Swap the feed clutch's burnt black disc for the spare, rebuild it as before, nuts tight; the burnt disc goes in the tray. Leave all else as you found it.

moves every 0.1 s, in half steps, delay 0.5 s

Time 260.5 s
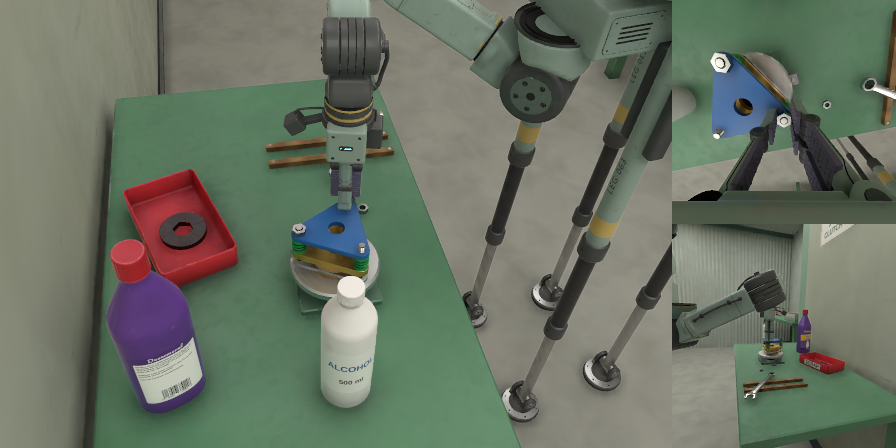C547 R508668425500600500517500599017e514620515

R502500501500542500500
R500500500500516500500
hold
hold
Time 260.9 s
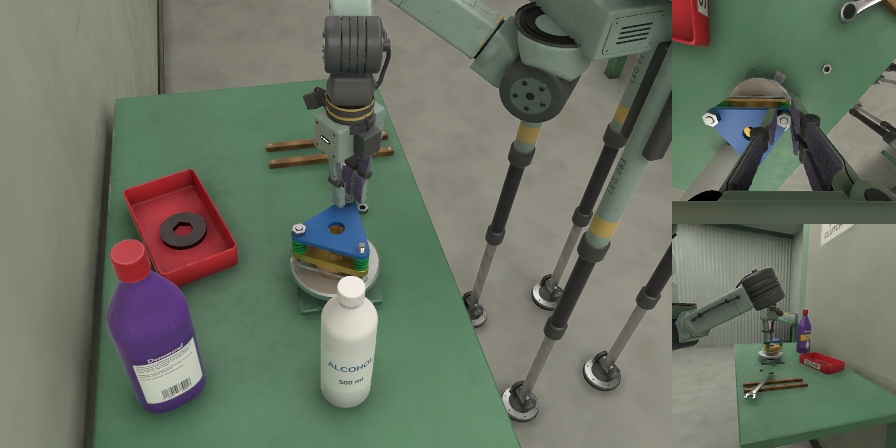C547 R509668426500600500581500558017e516618516

R500500500500494500510
R498500499500484500500
R498500499500466500500e486522495
R498500499500446500500
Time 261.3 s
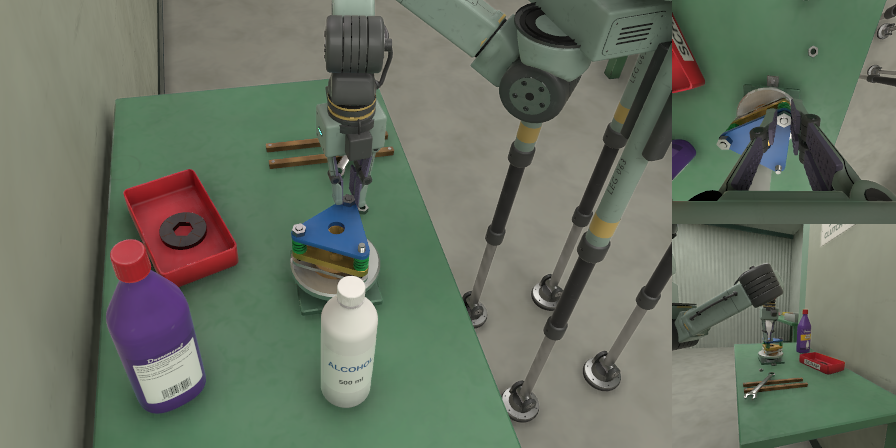C547 R509668426500600500596500527017e517616516

R497500498500420500500
R497500498500398500500
R498500496500388500500
R498500496500386500500e486524488
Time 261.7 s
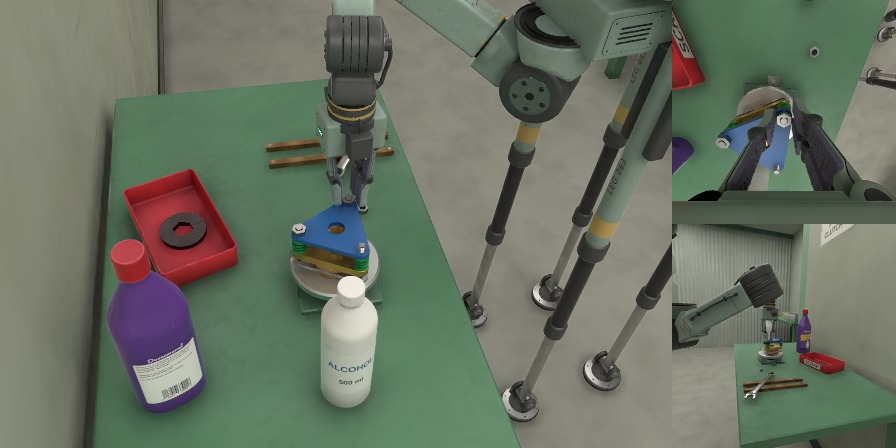C547 R509668426500600500595500532024e516617516

R499500494500386500500
R499500494502384501500e497500493
R500502493500384500500e497502493
R502500497500390500500e502492497
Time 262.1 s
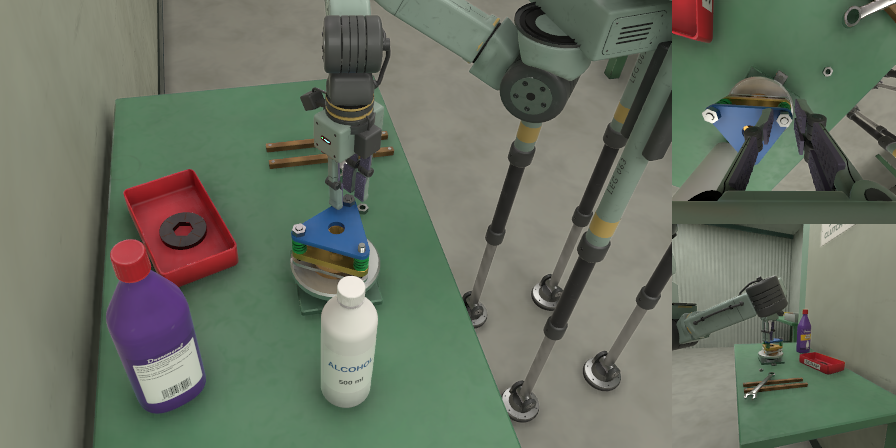C547 R509668426500600500565500576027e512624515

R502500497500404500500
R502500497500426500500
R502500497500456500500
hold
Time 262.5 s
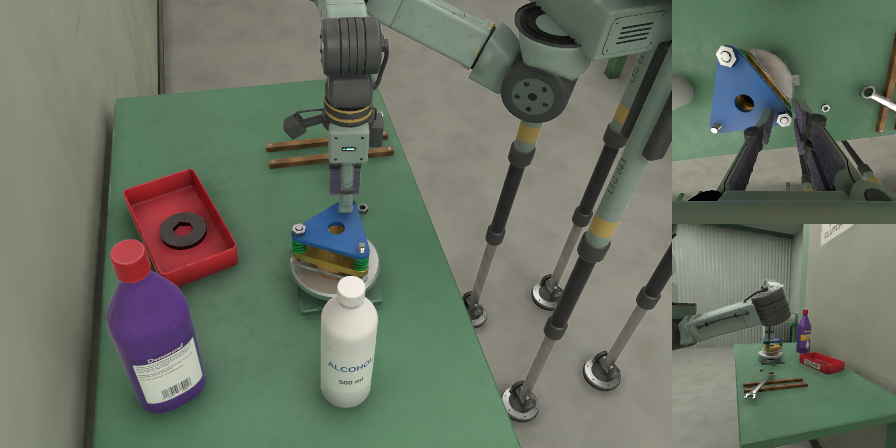C547 R508668425500600500487500599027e510629513

hold
hold
R500502500500506500485
R499500502500512500500
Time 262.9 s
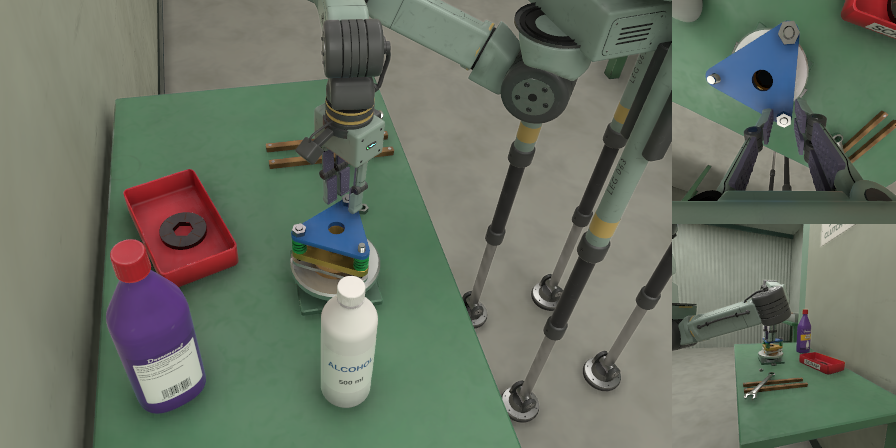C547 R509668424500600500428500569027e509630511

R499500502500528500500
R499500502500544500500
R498500503500566500500
R498500503500584500500
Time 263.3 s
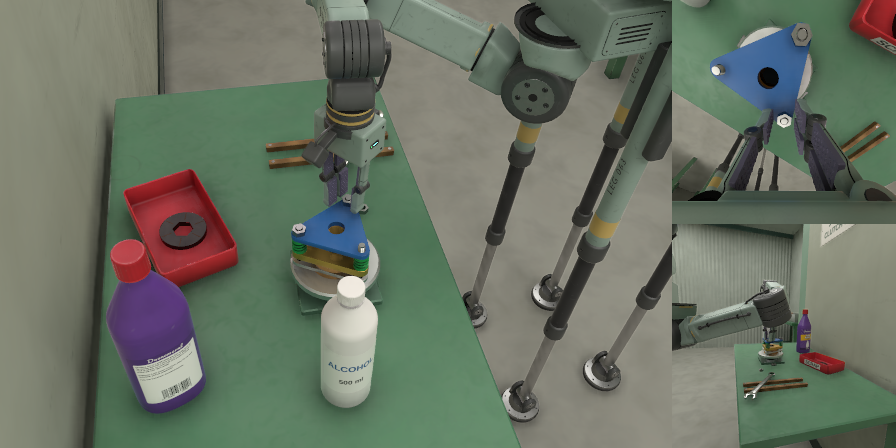C547 R509668424500600500423500564027e509630511

R499500504500592500500
R499500504500594500500
R499500504500594500500e508488506
R502500504500592500500
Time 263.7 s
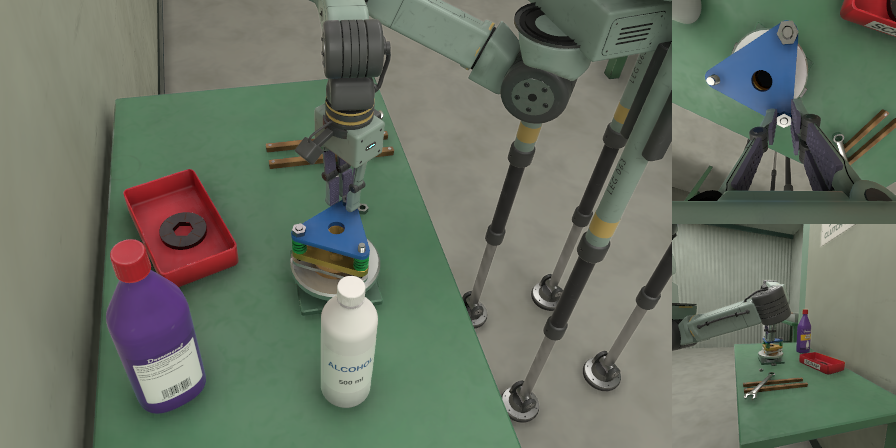C547 R508668424500600500436500577017e510628512

R502500504500576500500e505494503
R502500501500560500500e496508502
R502500501500534500500
Re494510498
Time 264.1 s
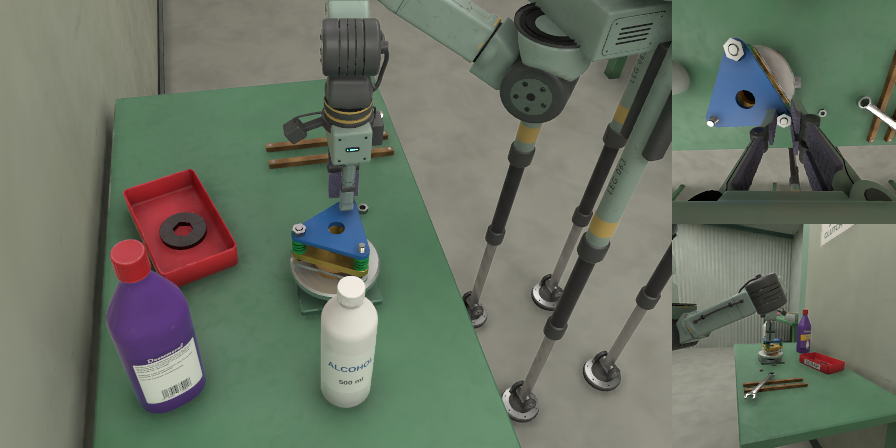C547 R508668425500600500494500600017e514620514

hold
hold
R500498500500500500510
hold
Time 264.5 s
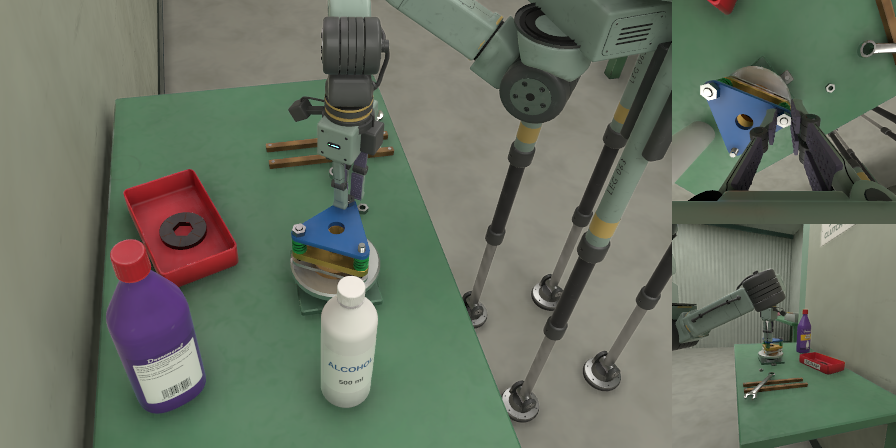C547 R508668426500600500548500588017e515620515

R500496500
R500496500
R500486500
R502476501500496500500
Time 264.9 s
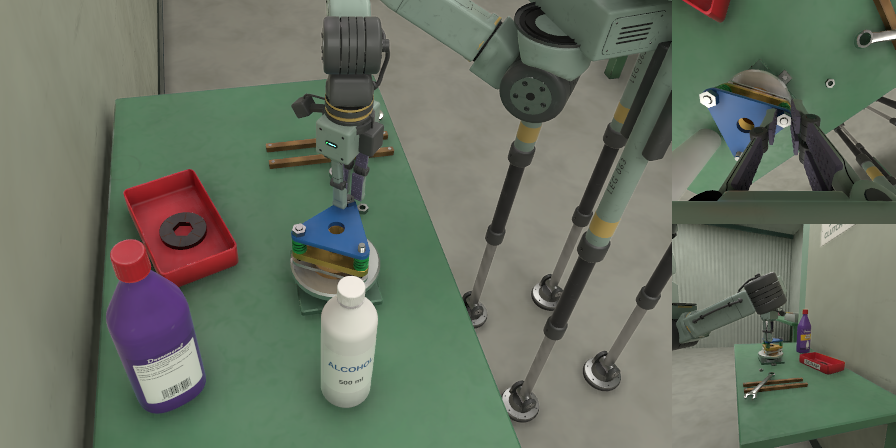C547 R508668426500600500553500585017e514621515

R505464513500480500500
R511462527500458500500
R515478542500432500500
R518500551500412500500e506536541
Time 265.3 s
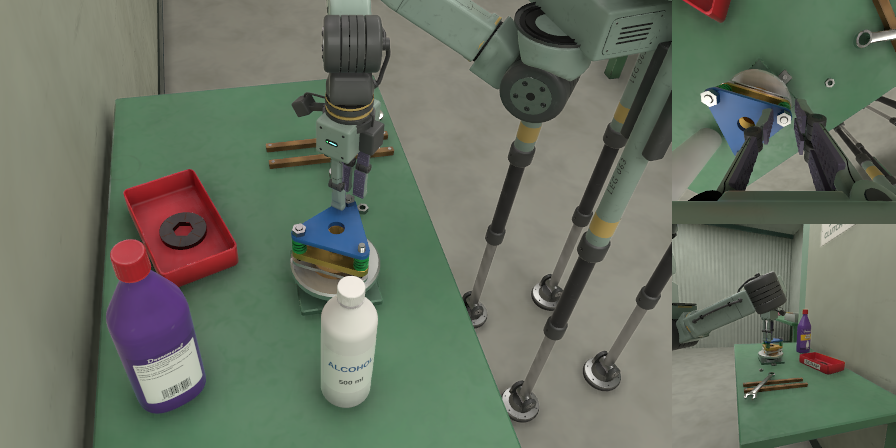C547 R508668426500600500553500585027e514621515

R520520552500402500500e513530548
R519532550501398498500e521520551
R517542543501398498500e525512549
R514548536502400501500e519522540
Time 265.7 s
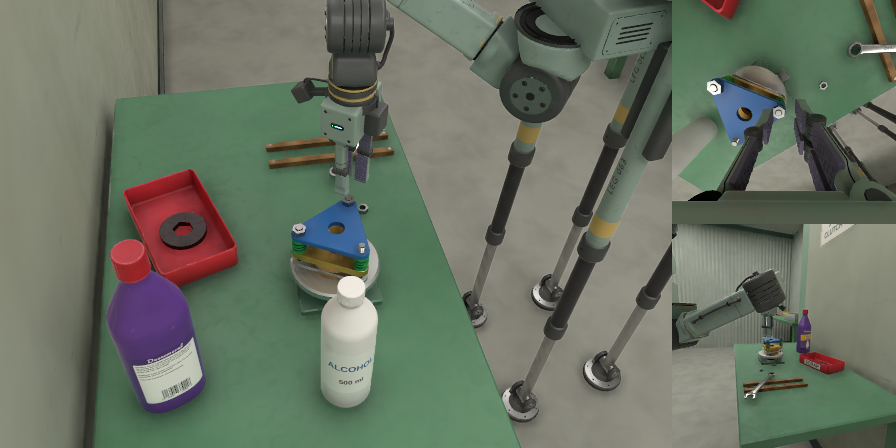C547 R510661428500600500540500592027e515620517

R513552531500400500500e513528533
R512556525501400498500e513524531
R508558520500400500500e509530526
R506560516500400500500e502540518
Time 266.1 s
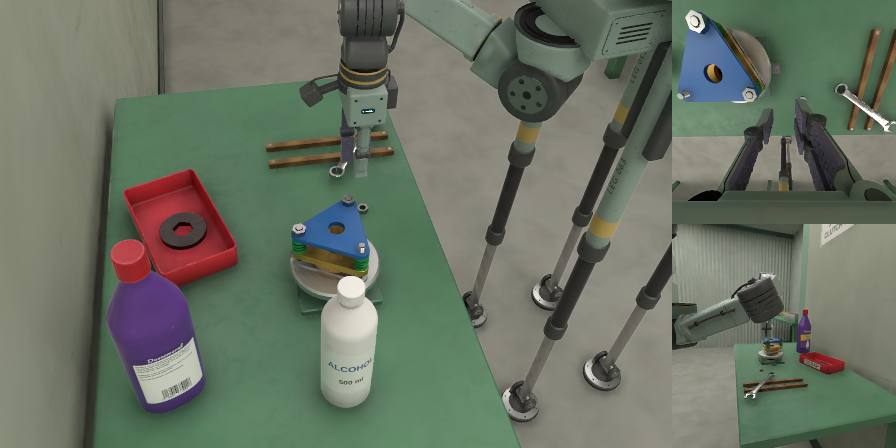C547 R513664439500600499475500597027e518626526

R504560512500400500500e503532514
R503560509500402500500e499540512
R502554504500420500500
R502544501500442500500
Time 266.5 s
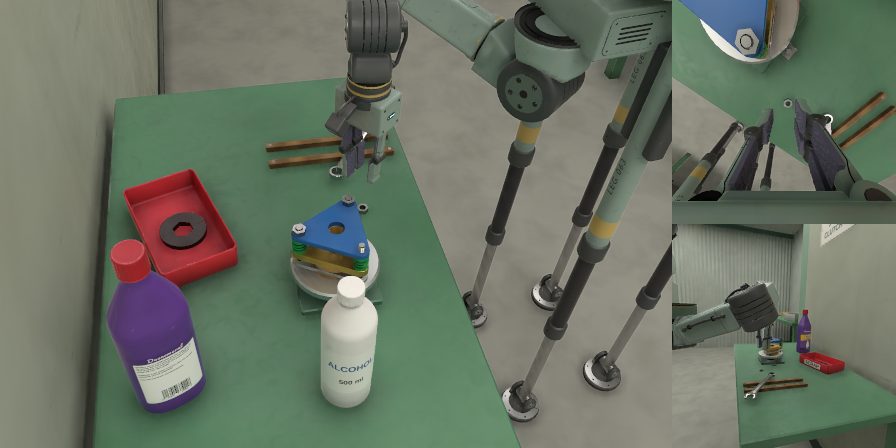C547 R516675446500600500417500556027e521631534

R502524501500468500500
R499508502
hold
R500500500500500500500
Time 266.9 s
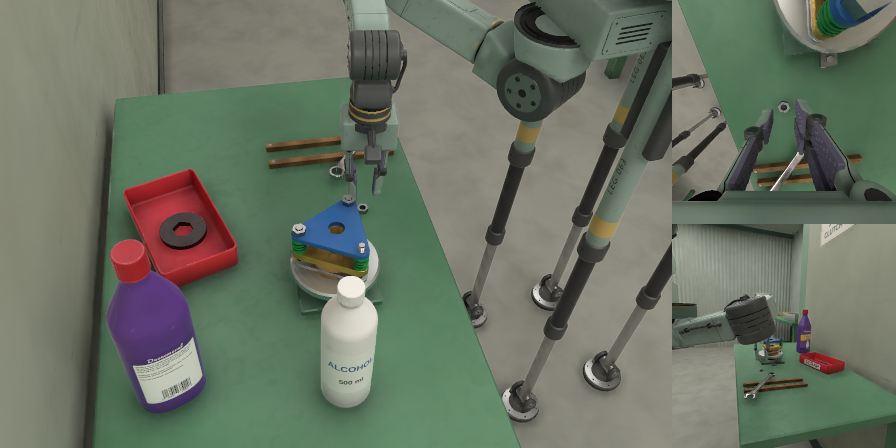C547 R517687448500600500401500487027e522639538

hold
hold
hold
hold
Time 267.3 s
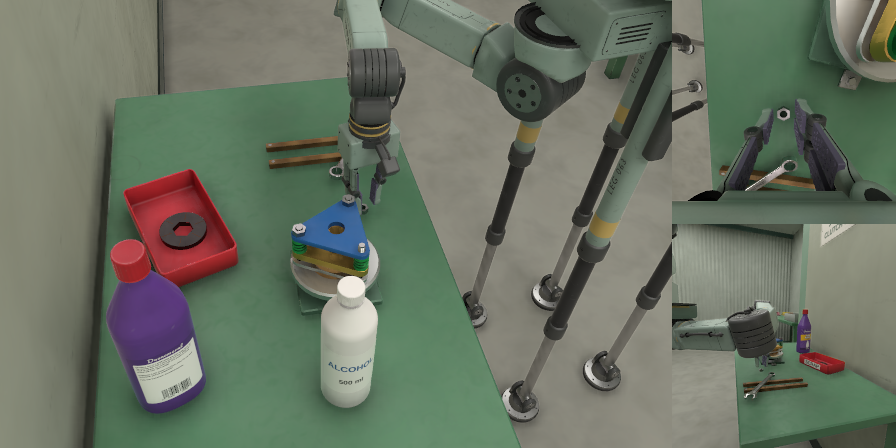C547 R517693449500600500408500461027e521645538

hold
R500516500
R500530500
R503528499500498500500
R503514499
hold
R500502500
hold
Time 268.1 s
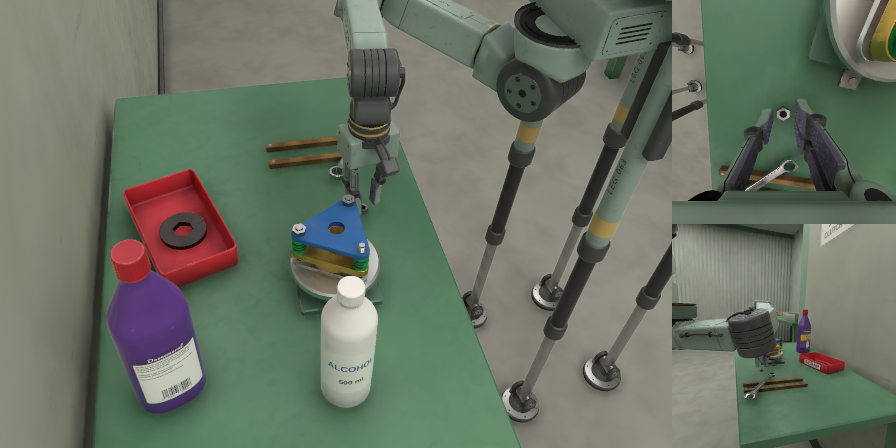C547 R517694449500600500408500461027e521645538

hold
R500500500500500500485
hold
hold
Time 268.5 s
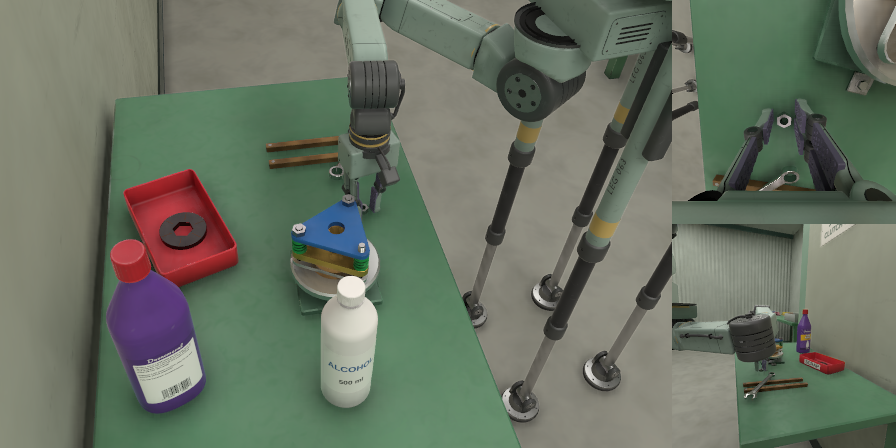C547 R518698449500600500408500460027e521647538

hold
hold
hold
R500498500
R500496500
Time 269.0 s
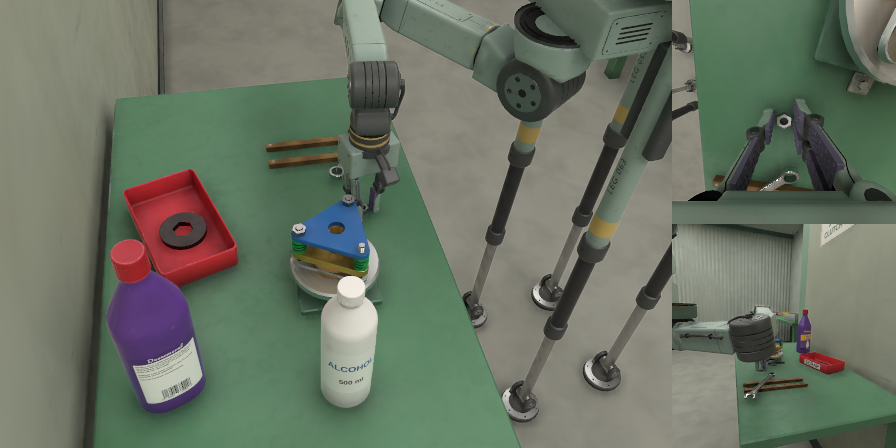C547 R518698449500600500408500460020e521647538

R500488500500496500500
R502466497500478500500
R507444490500456500500e493472485
R516430480500428500500e491448474
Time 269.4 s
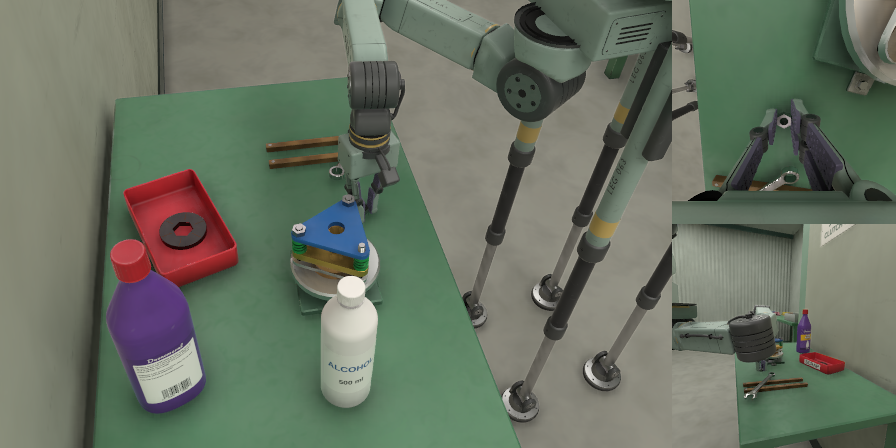C547 R518698449500600500408500460017e521647538

R523430467500408500500e489434466
R526430455500396500500e481440450
R525436449501396498500e471462439
R521442441501398498500e472460435
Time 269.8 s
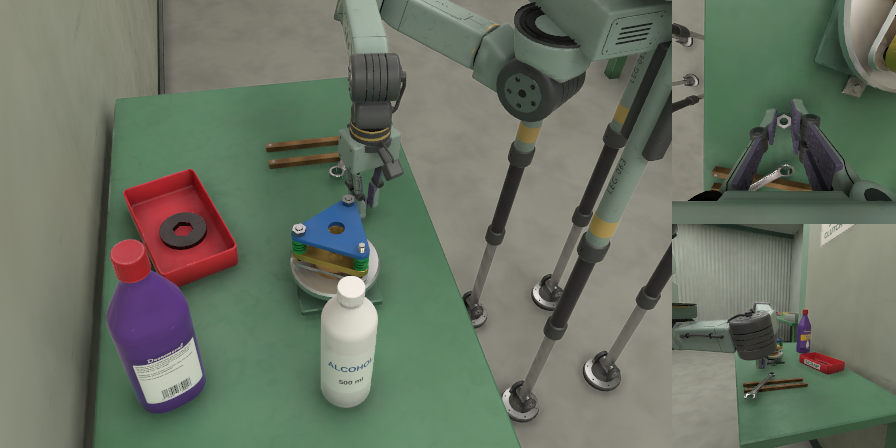C547 R518693448500600500413500451017e520646538

R516446434500394500500e467472424
R509452431500396500500e469476421
R501458428498396499500e472482420
R492462424500394500500e471494415
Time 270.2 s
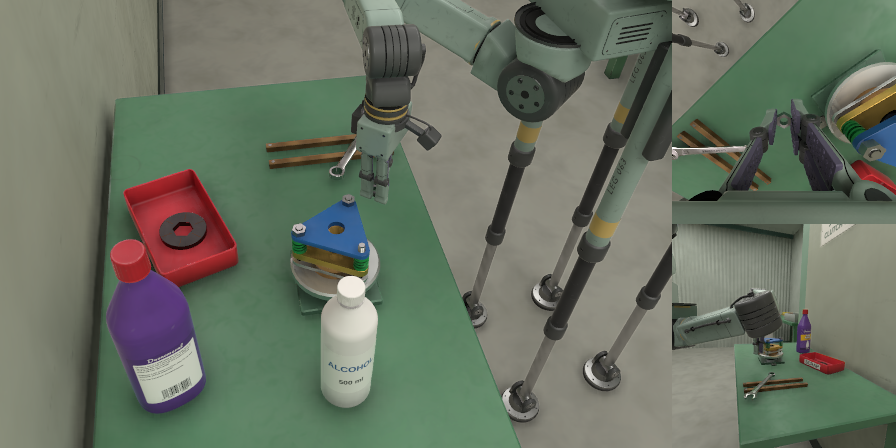C547 R523679441500600500461500408017e518634531

R480468423500394500500e479488420
R467476424500394500500e483496423
R459484428497398501500e480514426
R457504442497418501500e480532440
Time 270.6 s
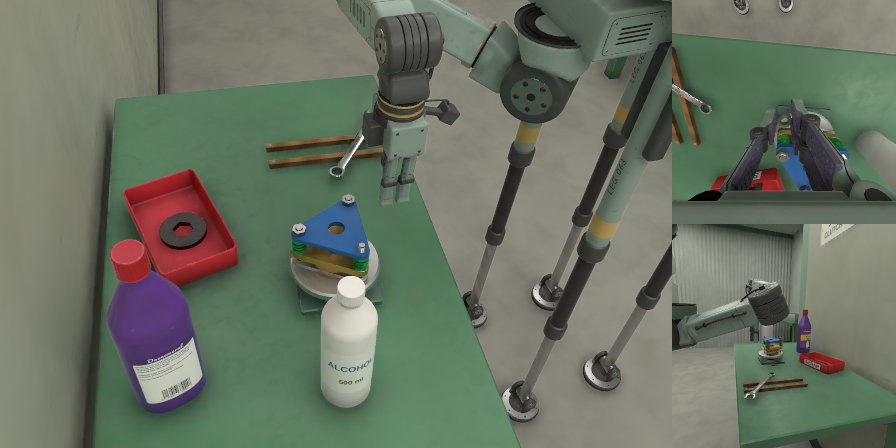C547 R525668427500600501535501406017e511628516

R457520456499440502500e490518462
R473520476499466502500e500496486
R490512493e505484503
R499506502e504488508
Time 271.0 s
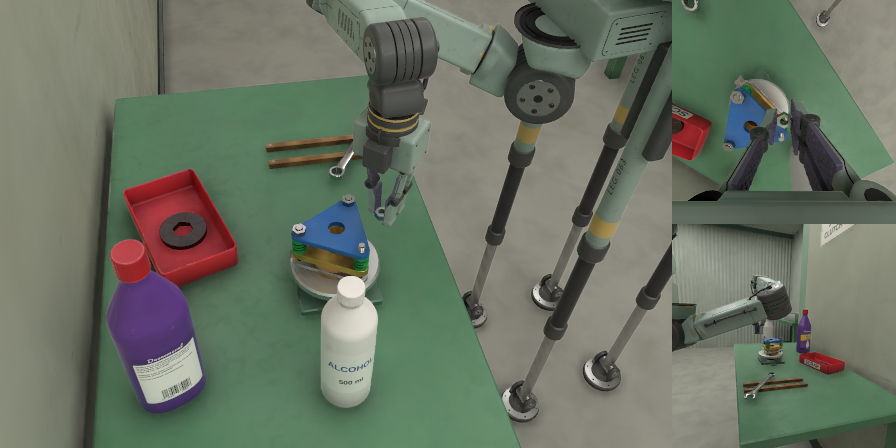C547 R521661411501600501590500457017e507626498

hold
hold
hold
R500502500
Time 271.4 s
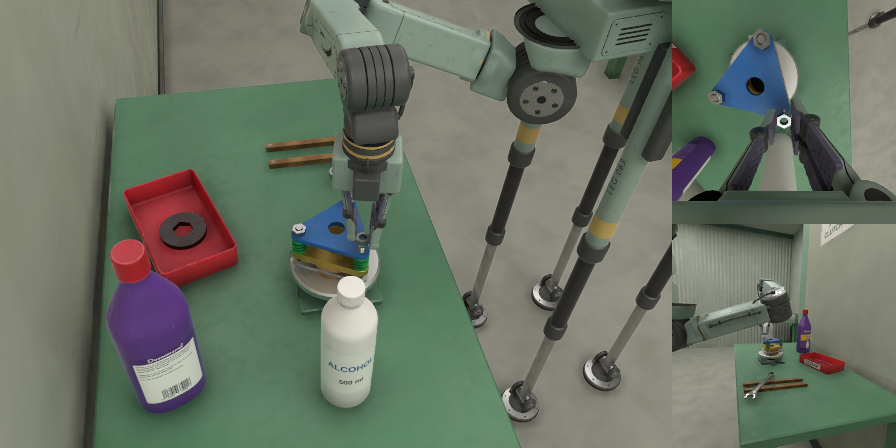C547 R514664403500600500600500493017e504629489

R500506500
R502510501
R502512501
R500512500
R500510500
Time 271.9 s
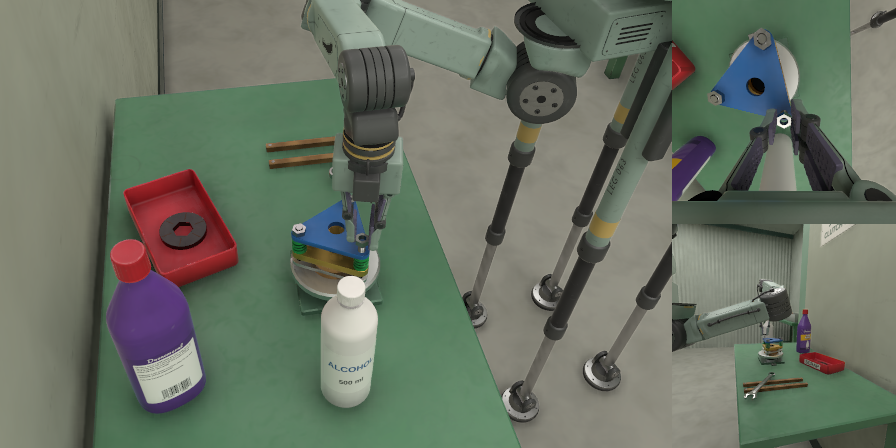C547 R514665403500600500600500493017e505628490

R500506500
hold
hold
R503502499500528500500
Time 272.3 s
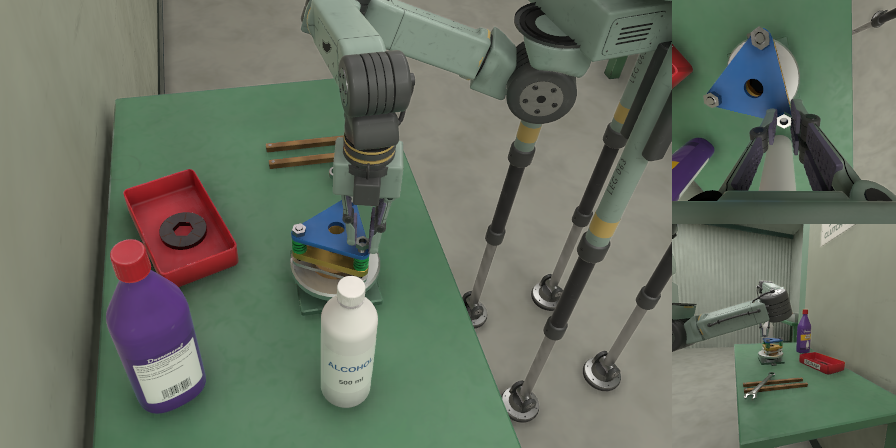C547 R514667403500600500600500493017e504629490

R503502499500558500500
R504502498500584500500
R504502498500602500500
R505502496500612500500
R503502495500612500500e510476500
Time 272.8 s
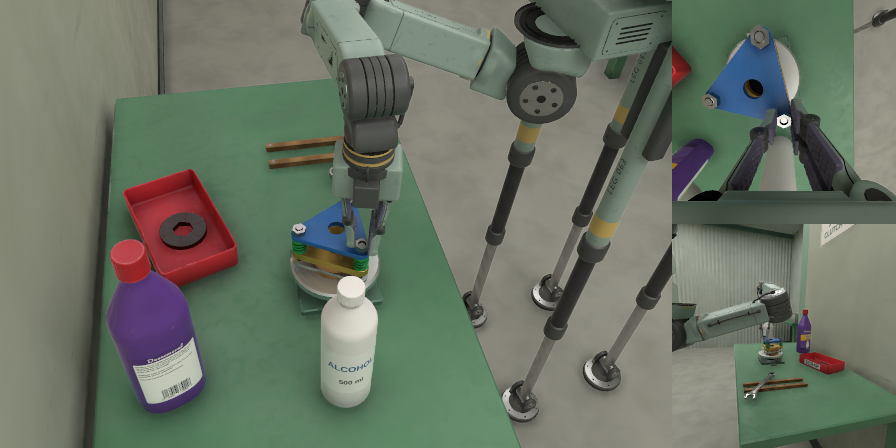C547 R514667403500600500600500493017e504629490

R502502494500614500500e507484497
R501502496500614500500e499500494
R499502494500614500500e501496496
R499502494500616500500e497504493
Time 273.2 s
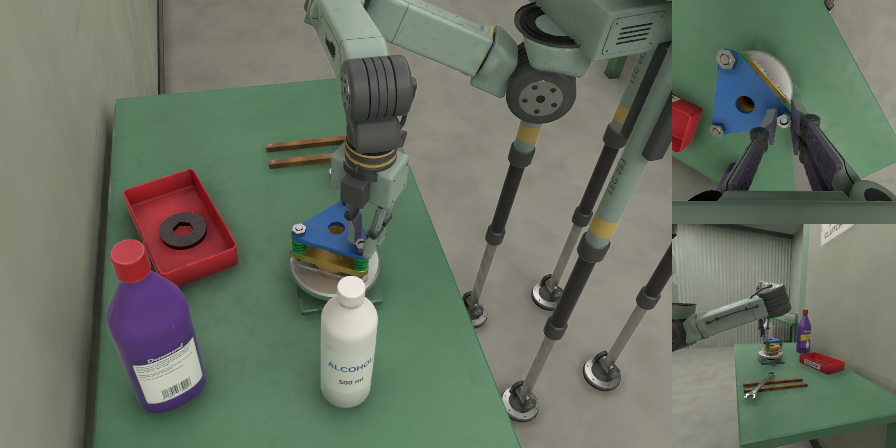C547 R515667403500600500581500441017e506624492

R498502496500614500500e502496497
R496502495500612500500e499504494
R495502497500614500500e499502494
R495502497500614500500e495508497
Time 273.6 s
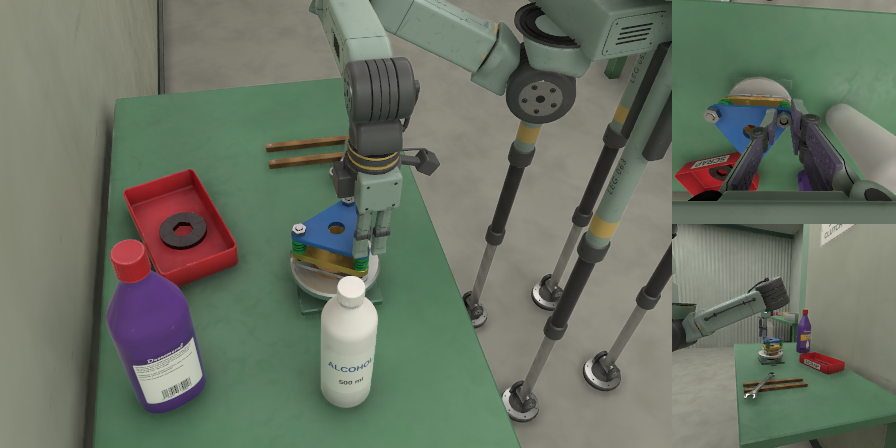C547 R515668402500600500513500401017e508620491

R494502498500614500500e498502499
R494502501500612500500e498504499
R494502501500612500500e502498501
R494502501500616500500e499504502
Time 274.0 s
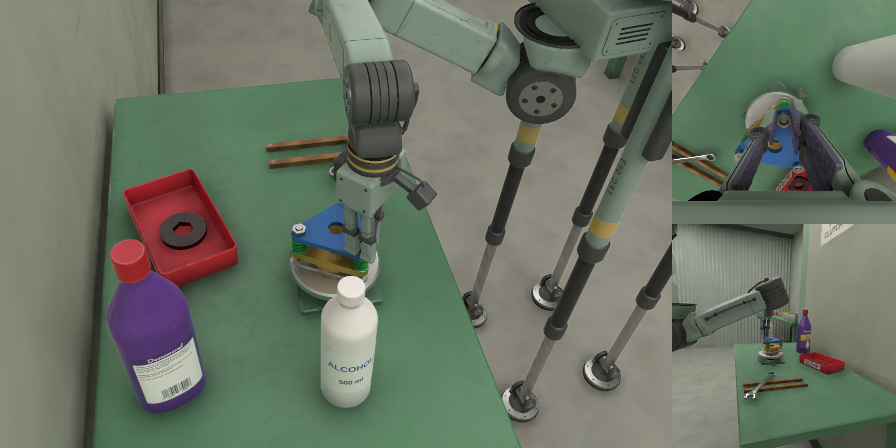C547 R515668401500600500436500423017e508620490

R495502504500614500500
R495502504500614500500e501500503
R497502505500616500500e502496504
R497502505500616500500e498506503
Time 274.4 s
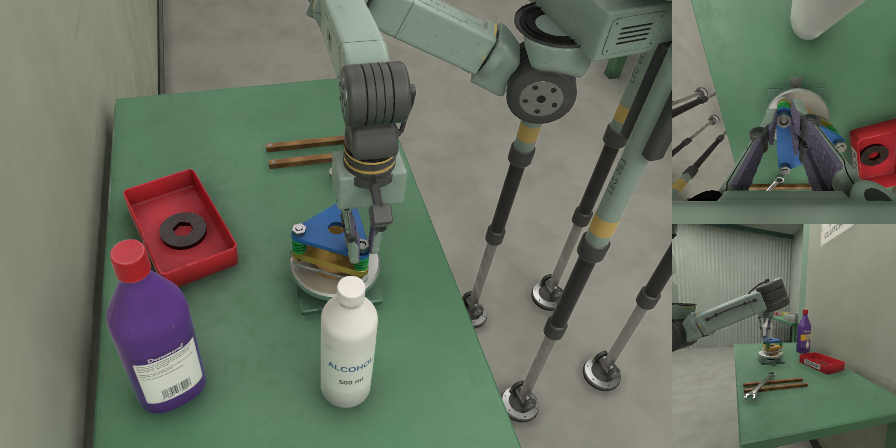C547 R514668400500600500400500494017e508620490

R498502506500612500500e499502504
R499502504501612498500e496508502
R501502506500614500500e501500503
R502502504500612500500e499504504
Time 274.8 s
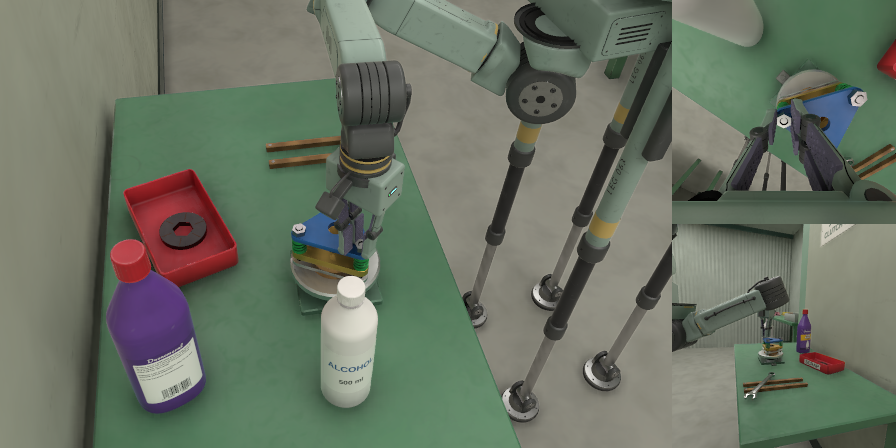C547 R513668401500600500427500568017e508619490

R502502504500614500500
R503502502500612500500e505488503
R503502502500598500500e501500503
R503502502501574498500
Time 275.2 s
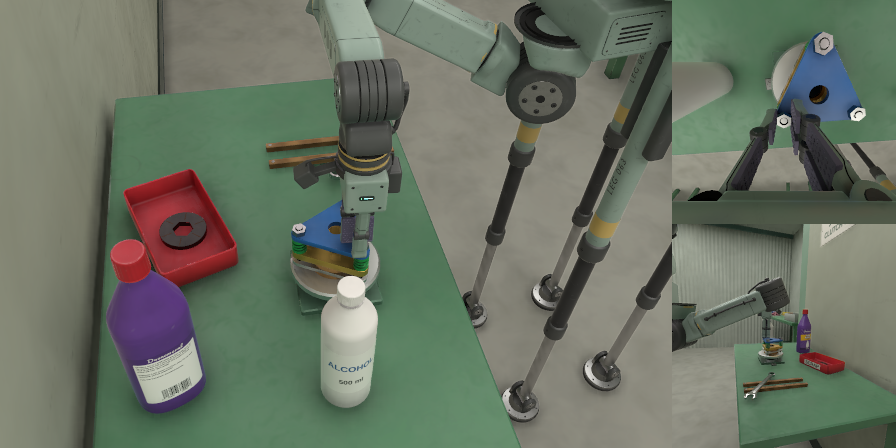C547 R512668402500600500501500600017e508620491

R502502501500544500500
hold
hold
hold
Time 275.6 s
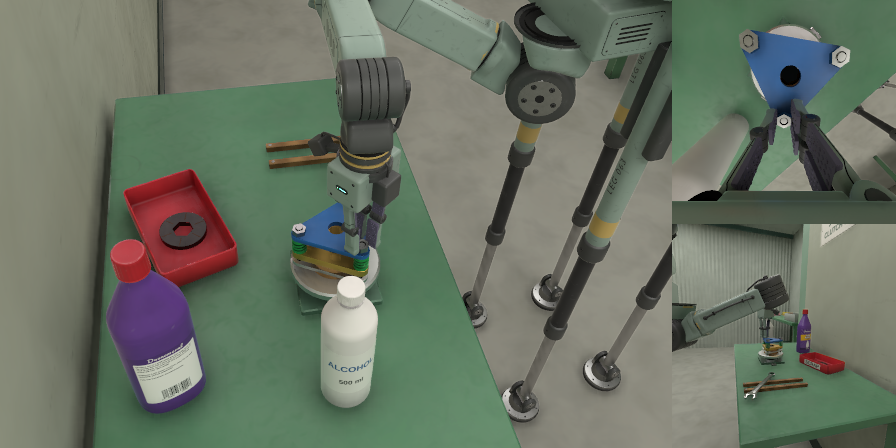C547 R513668403500600500573500568017e509618493

R498502499500494500510
R498502499500484500500
R498500499500466500500
R499498497500446500500
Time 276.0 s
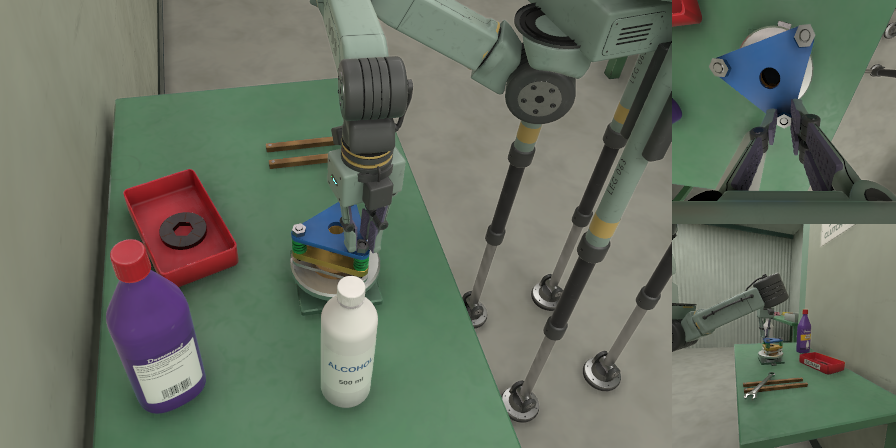C547 R513668403500600500592500538017e509617493

R498500496500422500500e482536490
R496500495500402500500
R498500496500390500500
R498500496500390500500
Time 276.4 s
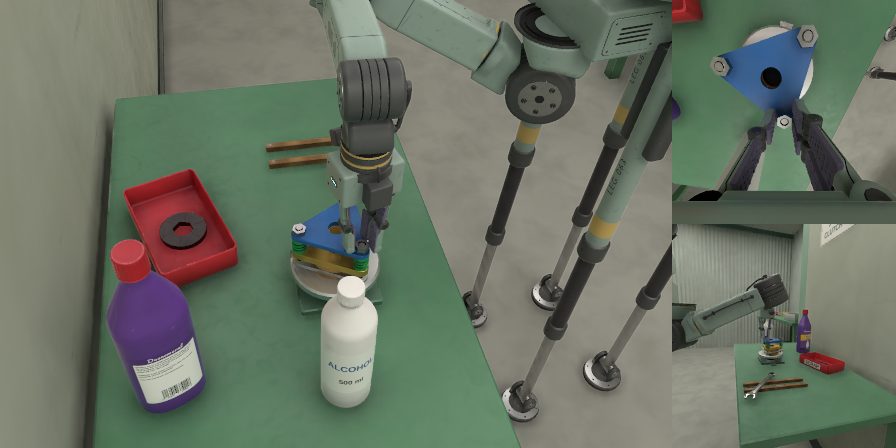C547 R513668403500600500591500542025e509618493

R499500494500388500500e494514491
R501500496500392500500
R503498495500390500500e500498493
R503500495500388500500e501498496
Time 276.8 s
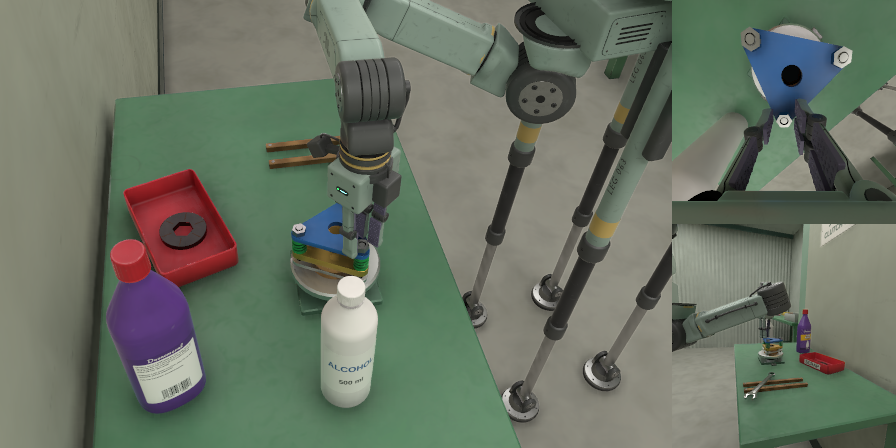C547 R513668402500600500556500583027e506624491

R502500497500390500500e501498496
R504500498500390500500e501496498
R504500498500392500500
R506498499500390500500e501496498
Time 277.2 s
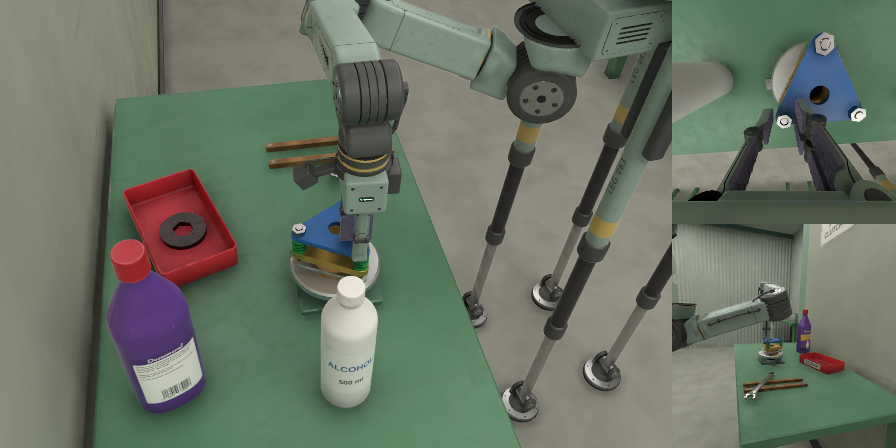C547 R512668402500600500481500598027e504629489

R506500499500390500500
R504498501500390500500e502496501
R504500501500390500500e501498503
R503500502500390500500e501500503
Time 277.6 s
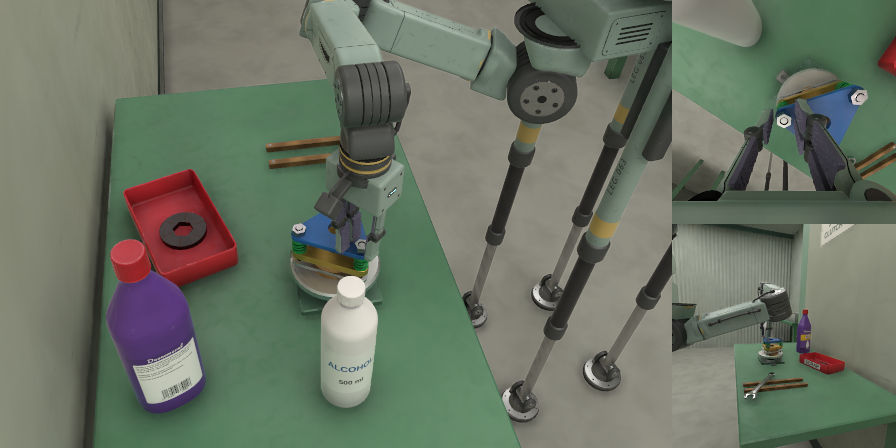C547 R513668401500600500416500554027e504628488

R505500503500386500500e501498506
R502500504500390500500e501498506
R502500504500390500500e503494507
R501500506500390500500
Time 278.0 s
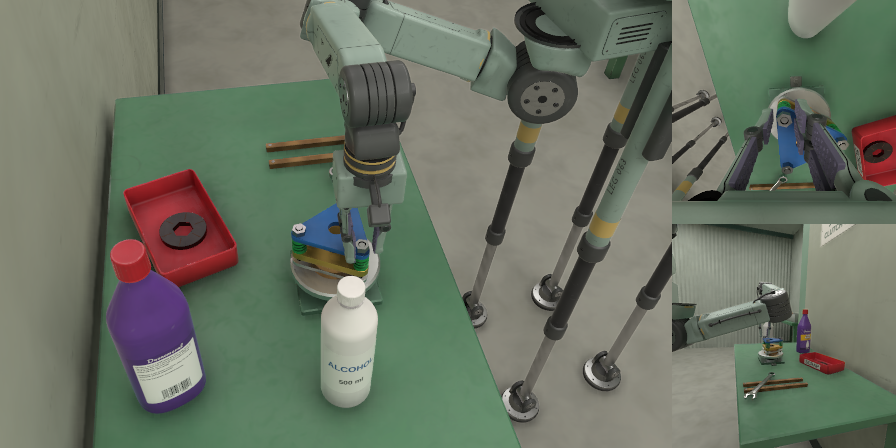C547 R514668401500600500403500478027e504629488

R501500506500388500500e501498506
R499500504501392498500e499500504
R498500506500390500500e504490505
R498500503500390500500e499502504
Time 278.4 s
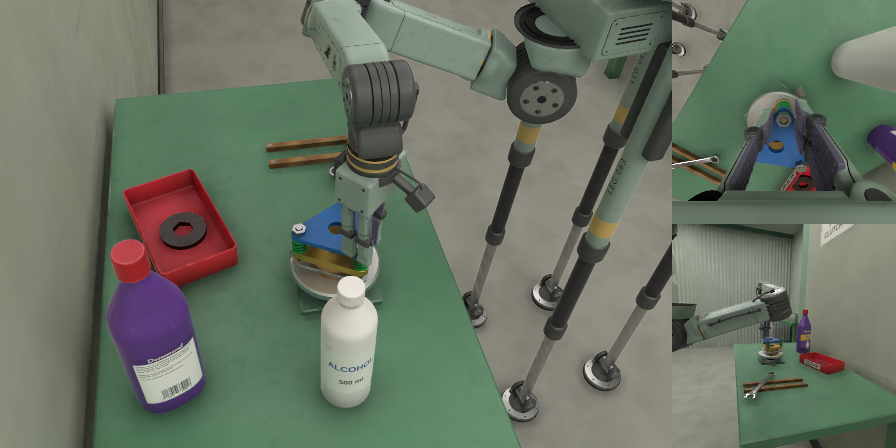C547 R515667401500600500448500414027e504628488

R498500503500406500500
R499500502500428500500e502494504
R499502502500460500500
Re507484505
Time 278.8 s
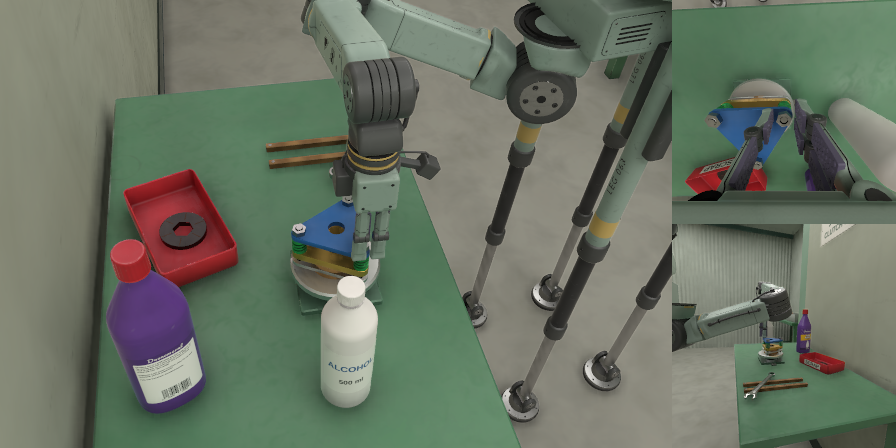C547 R515667402500600500524500403027e505628489

R500500500500498500500
hold
hold
R500500500500506500485
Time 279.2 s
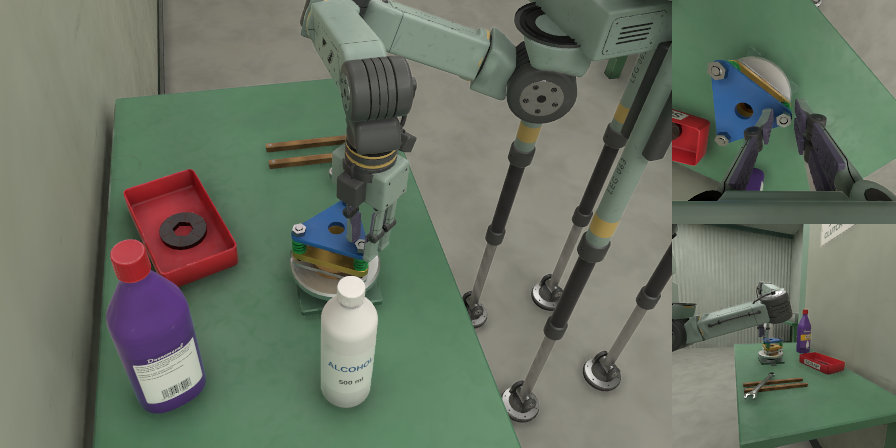C547 R515668403500600500580500439027e504629490

R500500500500516500500
R501500498500534500500
R501500498500552500500
R502500497500578500500
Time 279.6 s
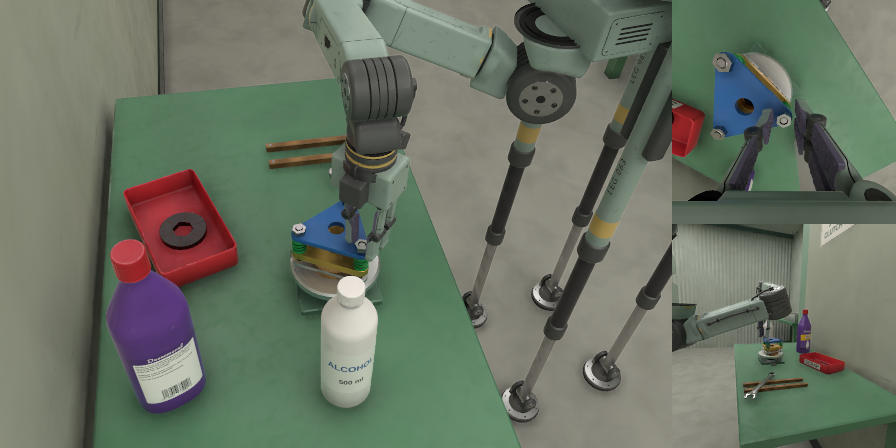C547 R515668403500600500583500445027e505627491

R502500497500598500500
R501500496500610500500e508480498
R501500496500610500500e502494494
R499498494500610500500e497504493
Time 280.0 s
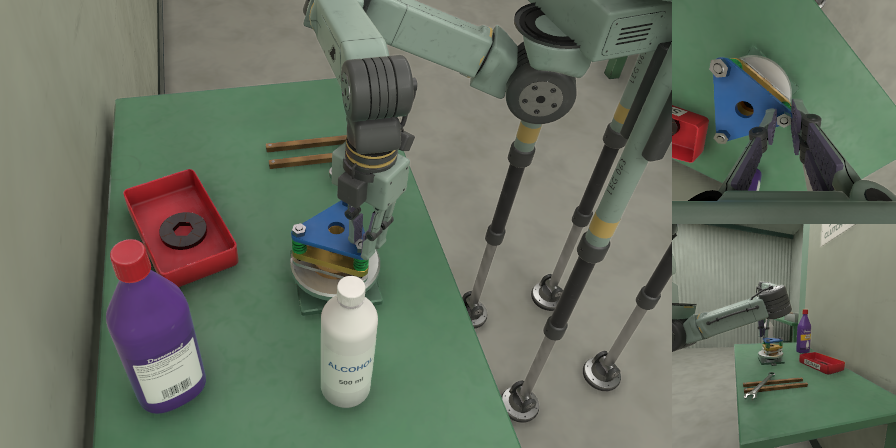C547 R515668403500600500576500435018e506625491

R499498494500612500500e500498493
R496498495500610500500e499502494
R496498495500612500500e501498496
R495498497500610500500e498502496
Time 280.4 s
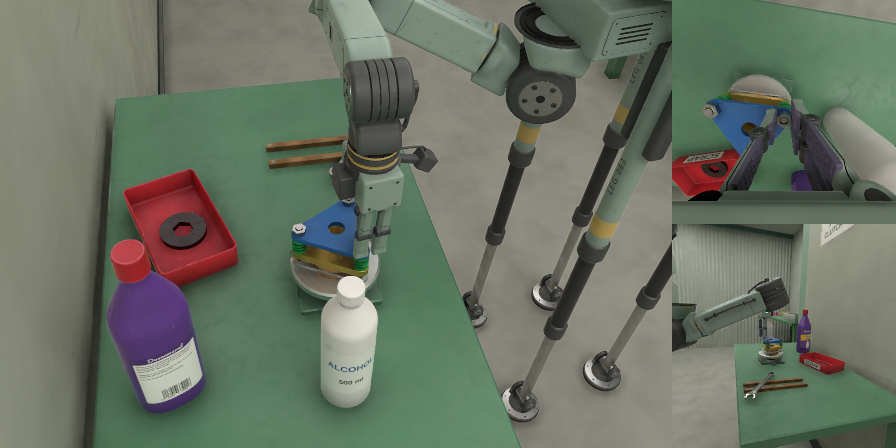C547 R515668402500600500521500402017e508620491

R495498497500612500500e501496498
R494498498500612500500e498502499
R496498499500612500500e501498498
R494496501500612500500e498504499
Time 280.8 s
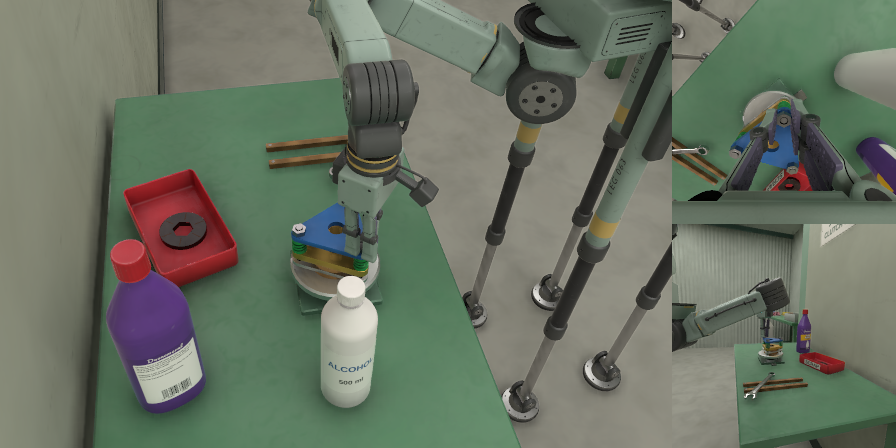C547 R515668401500600500444500417017e508620490

R494496501500612500500
R496496502502612501500e502496501
R496496502502612501500e503494502
R497496505500610500500e499504502
